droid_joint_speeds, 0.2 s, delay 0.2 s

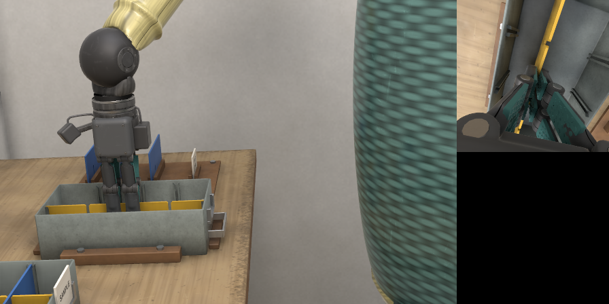R joints 118 6 56 112 -71 -53 51, 565 147 60, 0 1 -100, 64 -77 -1, 2. Torso joints 660. Camera -323 822 481, 67 -68 -30, -73 -68 -6

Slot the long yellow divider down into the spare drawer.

[0.00, 0.00, 0.00, 0.00, 0.00, 0.00, 0.01, 0.84, 0.000]
